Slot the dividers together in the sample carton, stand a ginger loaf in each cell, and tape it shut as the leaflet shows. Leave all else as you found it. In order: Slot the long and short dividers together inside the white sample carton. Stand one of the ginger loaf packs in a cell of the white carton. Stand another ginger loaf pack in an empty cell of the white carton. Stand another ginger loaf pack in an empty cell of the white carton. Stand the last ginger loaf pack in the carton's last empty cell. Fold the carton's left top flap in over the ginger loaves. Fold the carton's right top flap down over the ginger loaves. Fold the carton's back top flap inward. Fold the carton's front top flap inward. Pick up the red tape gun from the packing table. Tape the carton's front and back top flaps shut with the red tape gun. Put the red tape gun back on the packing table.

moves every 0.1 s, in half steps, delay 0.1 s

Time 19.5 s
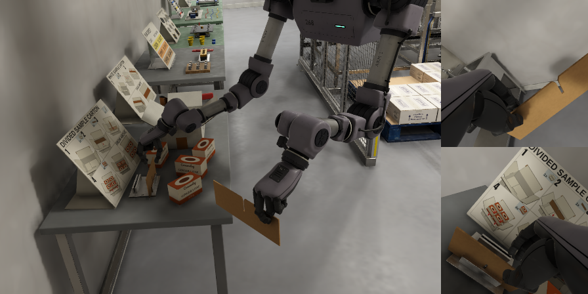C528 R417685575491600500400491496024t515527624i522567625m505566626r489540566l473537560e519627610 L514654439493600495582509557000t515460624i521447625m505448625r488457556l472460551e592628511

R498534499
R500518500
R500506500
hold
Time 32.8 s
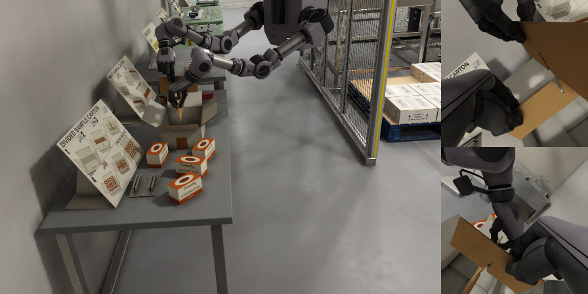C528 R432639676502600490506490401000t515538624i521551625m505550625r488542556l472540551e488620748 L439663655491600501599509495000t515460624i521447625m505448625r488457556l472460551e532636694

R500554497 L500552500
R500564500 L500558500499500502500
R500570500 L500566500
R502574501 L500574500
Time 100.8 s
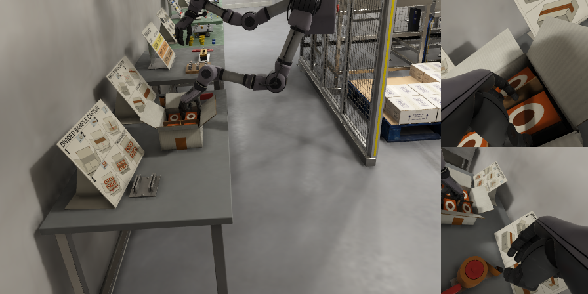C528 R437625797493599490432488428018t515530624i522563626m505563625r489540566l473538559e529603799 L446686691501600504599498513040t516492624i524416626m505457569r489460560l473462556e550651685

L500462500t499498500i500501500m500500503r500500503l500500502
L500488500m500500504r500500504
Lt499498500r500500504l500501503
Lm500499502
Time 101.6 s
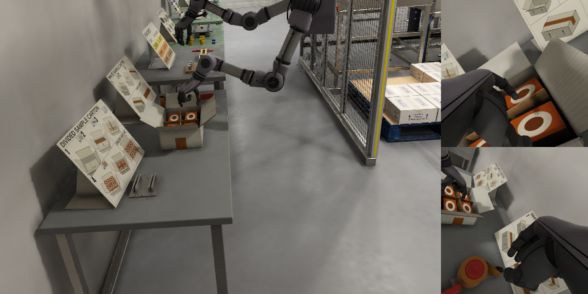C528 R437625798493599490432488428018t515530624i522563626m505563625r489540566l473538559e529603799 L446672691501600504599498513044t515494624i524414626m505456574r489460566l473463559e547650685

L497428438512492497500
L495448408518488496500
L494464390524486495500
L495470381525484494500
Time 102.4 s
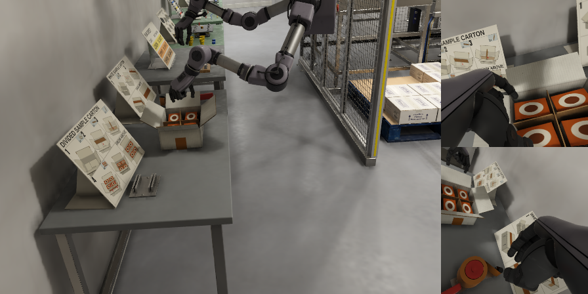C528 R437625797493599490432488428018t515530624i522563626m505563625r489540566l473538559e529603799 L444654651504594534594486529047t515496624i524412626m505456574r489460566l473463559e543631633

L495520385525482497500
L494530382525484497500
L494536382522484497500
L495540385522484497500
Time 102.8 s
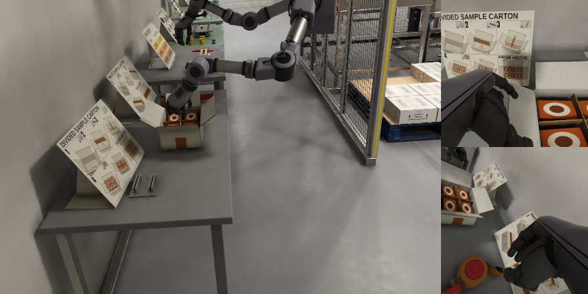C528 R437625797493599490432488428018t515530624i522563626m505563625r489540566l473538559e529603799 L443658627502586551590476537047t515496624i524412626m505456574r489460566l473463559e548615616

L495536395522484497500
L498524433514490498500
hold
L500504500
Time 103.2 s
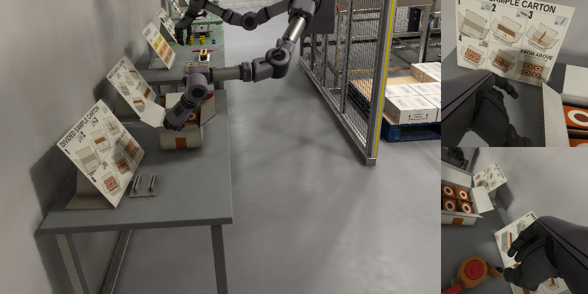C528 R437625797493599490432488428018t515530624i522563626m505563625r489540566l473538559e529603799 L442664609498578562586469541047t515496624i524412626m505456574r489460566l473463559e542612617

L499502502498498499500
hold
hold
L502544504
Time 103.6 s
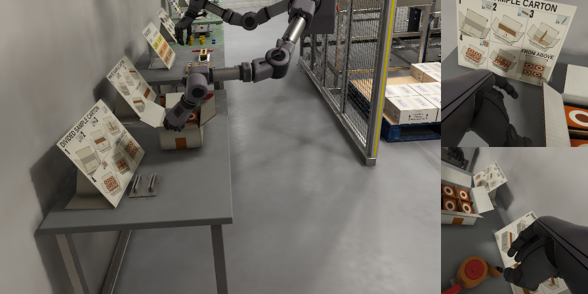C528 R437625797493599490432488428018t515530624i522563626m505563625r489540566l473538559e529603799 L442664609498579562585469542047t515496624i524412626m505456574r489460566l473463559e542612617

L503584512499502502500
L502582537500502500500
L500552553
L498500556
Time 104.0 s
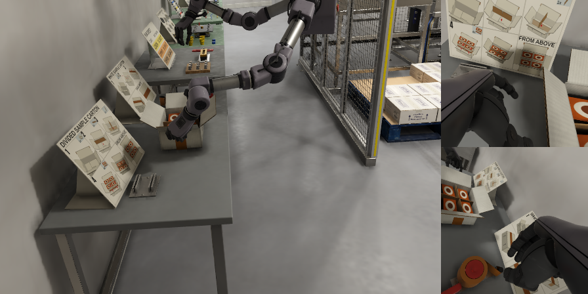C528 R437625798493599491432488428018t515530624i522563626m505563625r489540566l473538559e529603799 L442678614499579562586469541047t515496624i524412626m505456574r489460566l473463559e540618623

L498462559497500500500
L500446566494500501500
L500452576490500500500
L500472586488500499500
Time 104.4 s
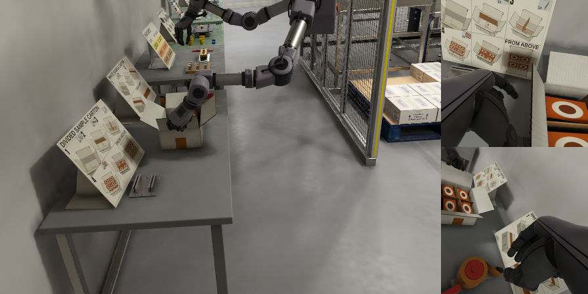C528 R437625797493599490432488428018t515530624i522563626m505563625r489540566l473538559e528603799 L442671628498581558586471542046t515495624i524412626m505456574r489460566l473463559e546621621

L498492589486500499500
L496514588484500501500t501502501
L497534586484500501500
L498556572488500499500
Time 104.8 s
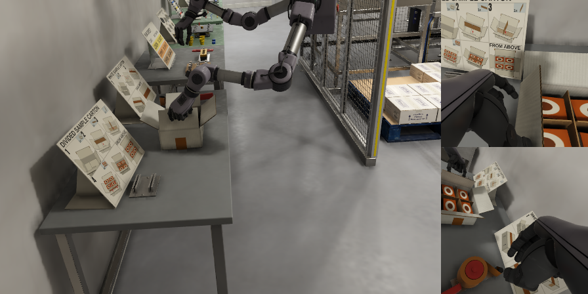C528 R437625797493599490432488428018t515530624i522563626m505563625r489540566l473538559e528603799 L442671646498587549586476546046t514495624i524412626m505456574r489460566l473463559e547630629

L500566553493500500500t502502500
L500550530
L503520510
L503480487t500499500
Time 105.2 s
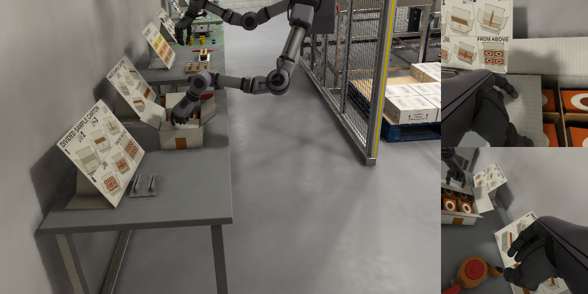C528 R437625797493599490432488428018t515530624i522563626m505563625r489540566l473538559e528603799 L441680654498590544586479547048t515496625i524411625m505456574r489460566l473463559e546640643

L503448470
L503432457
L502432458502502497500
L500458477
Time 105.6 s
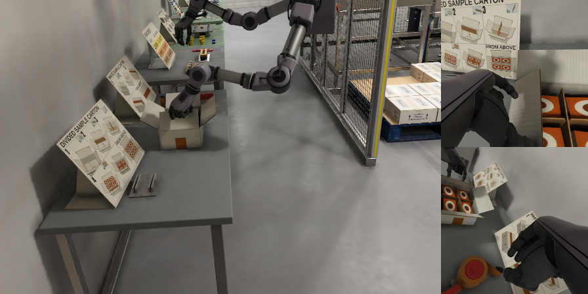C528 R437625797493599490432488428018t515530624i522563626m505563625r489540566l473538559e529603799 L442669648498590544586478547047t515496625i524412625m505456574r489460566l473463559e546634635

L499484492
L500500500500500500500
hold
hold
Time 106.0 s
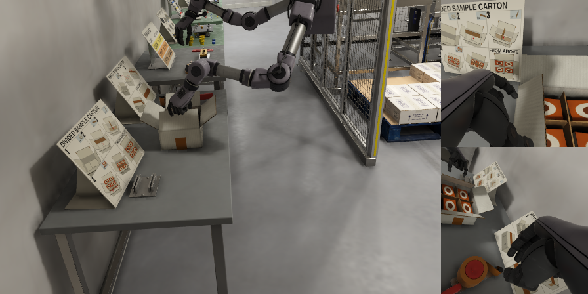C528 R437625798493599491432488428018t515530624i522563626m505563625r489540566l473538559e529603799 L442665646499589545586477546047t515496625i524412625m505456574r489460566l473463559e545630631

Rt500493502i501511501m500505501r500500501
Rt499471502i503535498m500520501r500500513l500499507
Rt500452495i505554488m500549493r499525541l499507529
Rt501443483i506554480m500559483r495571543l492542545
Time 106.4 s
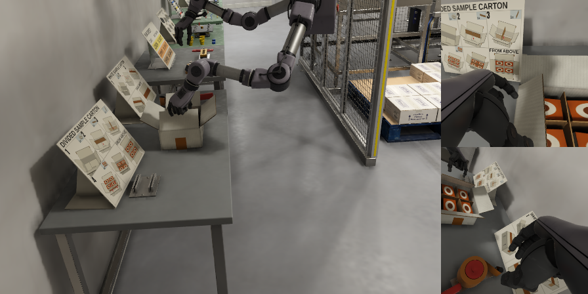C528 R437625797493599490432488428051t514514627i524585626m505575627r489540574l473537563e529603799 L442665646499589545586477546047t515496625i524412625m505456574r489460566l473463559e545630631

Ri504534483m500548480r492588521l483584519
Rt501477486i502518487r494563499l484577497
Ri501507494m500510492r497531488
Rr499511493l497512488
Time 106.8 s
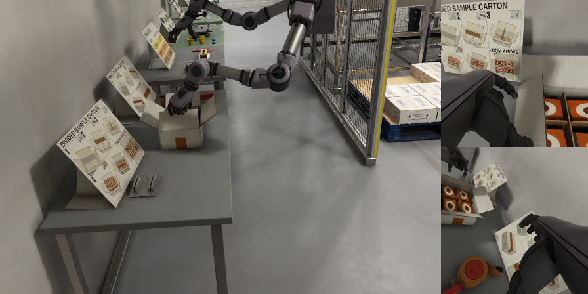C528 R437625797493599490432488428096t515464609i529630606m505631607r482624607l457617592e529603799 L442665646499589545586477546047t515496625i524412625m505456574r489460566l473463559e545630631

Rt500499498r499507496l499506492
R506502502499500502500m500501500 L500496500
R534514511494498511500 L501474496
R565528520490496523500 L500452490503500500500
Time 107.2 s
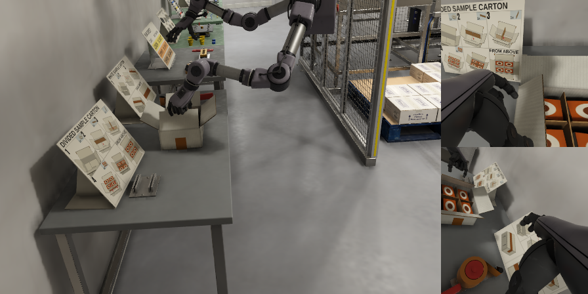C528 R438625798491599490432486428096t515463607i529632604m505633605r481633602l455623584e529603799 L442664646499589545586477546047t515496625i524412625m505456574r489460566l473463559e545630631

R588538527487496527500 L504438485
R600542531484496531500 L502428484503500500500
R606544533485494533500 L500436490
R610546534483494535500 L499466494
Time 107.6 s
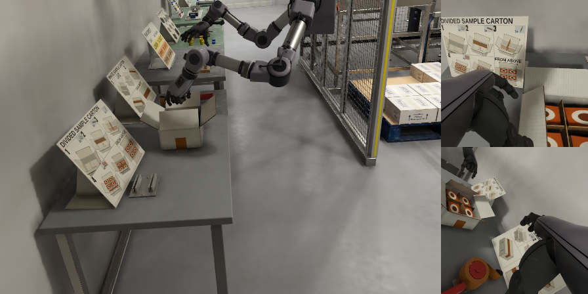C528 R457633804470593480439465429096t515463607i529632604m505634605r481633602l455623584e547629804 L442650643499588547586477546047t515496625i524412625m505456574r489460566l473463559e545623623

R610546534483494535500
R610546534483492535500
R609546533483492535500
R607546531482492534500
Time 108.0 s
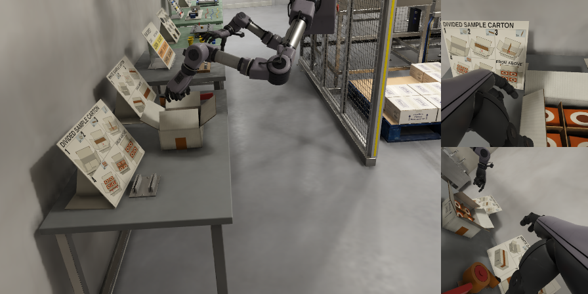C528 R479642810448579469455443431096t515463607i529632604m505634605r481633602l456623584e581646822 L442648643499588547586476546047t515496625i524412625m505456574r489460566l473463559e544620622

R588538527484494528500 L500500500
R543518516491498516500
hold
R496502499
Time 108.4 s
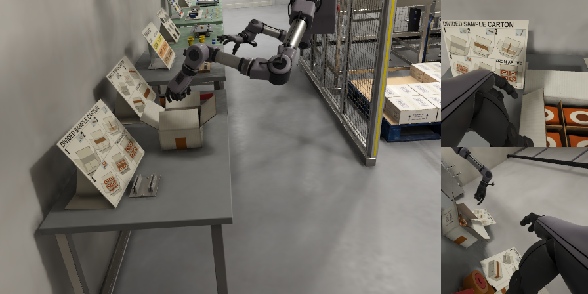C528 R494647814437567461468431435096t515463607i529632604m505634605r481633602l456623584e609642838 L442648643499588547586476546047t515496625i524412625m505456574r489460566l473463559e544620621

hold
B500500502
B502497508
B505494517
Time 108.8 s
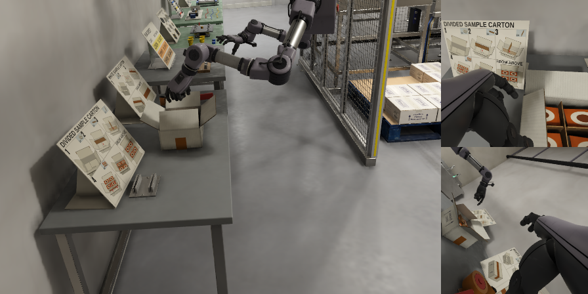C528 R493647814437567460468431435096t515463607i529632604m505634605r481633602l456623584e608642838 L442648642499588547585476546047t515496625i524412625m505456574r489460566l473463559e544620621

B508490526
B511487535
B513484543
B515481551
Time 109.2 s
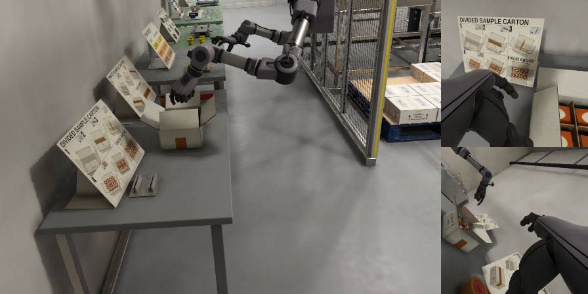C528 R484647809441567455474431432096t515463607i529632604m505634605r481633602l456623584e598642843 L448648634495588547581476554047t515496625i524412625m505456574r489460566l473463559e551620622

B517478559
B519477565
B521475569
B523473574
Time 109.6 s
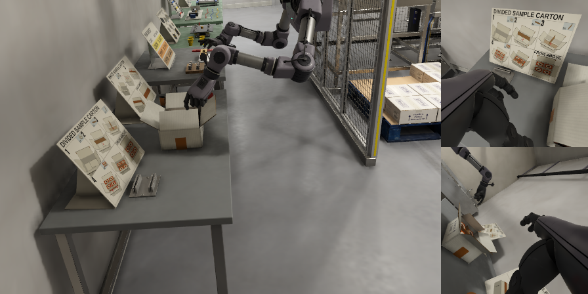C528 R466647797450567445487431429096t515463607i529632604m505634605r481633602l456623584e574642851 L464648618486588545570476568047t515496625i524412625m505456574r489460566l473463559e566620625

B525472579
B525471581
B525471582
B525471581
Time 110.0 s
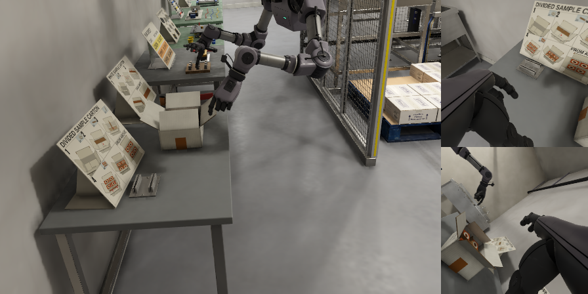C528 R447647777465567434504431428096t515463607i529632604m505634605r481633602l456623584e540642855 L488648602476588540552476582047t515496625i524412625m505456574r489460566l473463559e585620633

B524472579
B523473576
B522474573
B521475568
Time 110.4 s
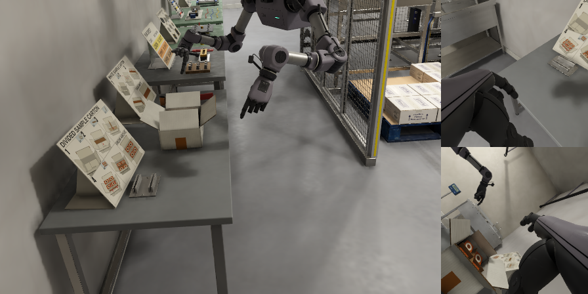C528 R434647753481567428521431431096t515463607i529632604m505634605r481633602l456623584e505642850 L515648593467588534531476592047t515496625i524412625m505456574r489460566l473463559e602620646

B520477564
B518479558
B515482550
B512484543
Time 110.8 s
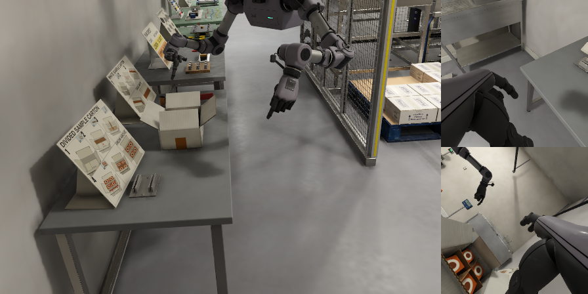C528 R427647732495567426534431436096t515463607i529632604m505634605r481633602l456623584e478642841 L537648590461588527513476596047t515496625i524412625m505456574r489460566l473463559e613620659

B509488533
B507491524
B505494515
hold
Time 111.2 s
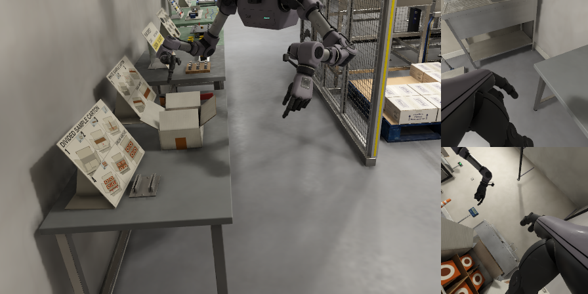C528 R426647721502567426539431439096t515463607i529632604m505634605r481633602l456623584e464642833 L548648590459588523504476597047t515496625i524412625m505456574r489460566l473463559e618620667

hold
hold
hold
hold
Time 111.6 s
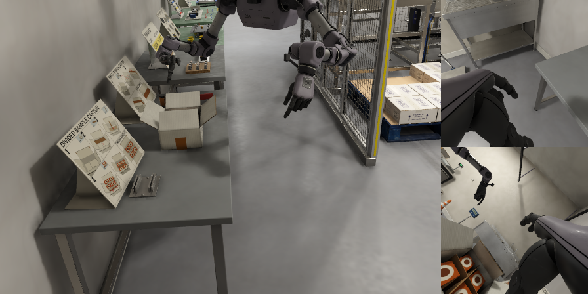C528 R426647721502567426540431439096t515463607i529632604m505634605r481633602l456623584e463642833 L548648590459588523504476597047t515496625i524412625m505456574r489460566l473463559e618620668

R497500500 L479504527482520504500
R494500501500502500500 L460510555463540509500
L454514570459548511500
L451512571457550513500
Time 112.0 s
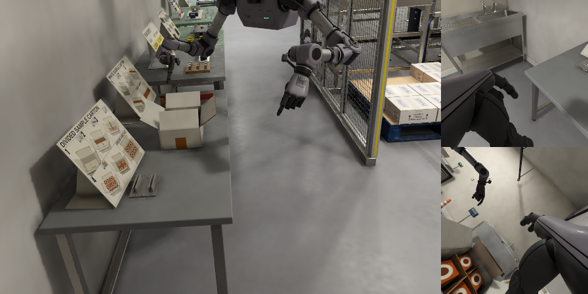C528 R425647721502567426539431439096t515463607i529632604m505634605r481633602l456623584e462642833 L543649597459590515523494597047t515496625i524412625m505456574r489460566l473463559e624620672

L449510567456550512500
L451512568456550512500
L452514569457550513500
L453514568457550513500
